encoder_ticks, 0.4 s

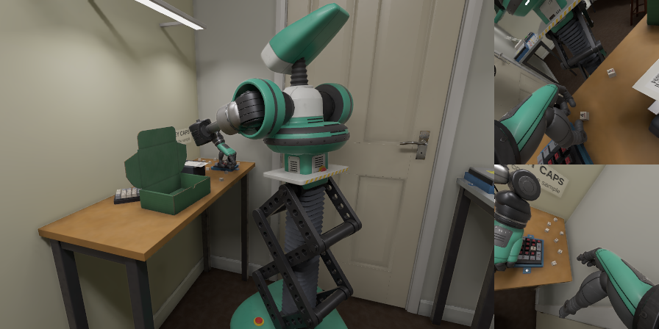R joints 49 41 -35 125 38 -102 48, 473 -153 183, 0 0 -100, 100 0 0, 96, tips 15 -12 123, 21 106 124, 4 106 125, -13 107 122, -28 104 102. L joints 73 12 -75 56 100 -104 -117, 465 33 24, 0 0 -100, 95 31 0, 17, tips 17 -25 106, 17 -69 108, 6 -43 74, -10 -40 66, -22 -39 59. Torso joints 282. Base. Camera -607 755 392, 75 -60 -26, -62 -78 0
2601,2511,1653,3473,2478,883,2597,96,15,-12,123,21,106,124,4,106,125,-13,107,122,-28,104,102,2884,2179,1190,2684,3183,864,718,17,17,-25,106,17,-69,108,6,-43,74,-10,-40,66,-22,-39,59,282,0,0,2048

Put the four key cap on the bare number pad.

2601,2511,1654,3474,2478,884,2597,96,15,-12,123,21,106,124,4,106,125,-13,107,122,-28,104,102,2868,2174,1183,2663,3168,875,690,16,17,-25,107,16,-69,108,6,-43,73,-10,-40,65,-21,-39,59,282,0,0,2048
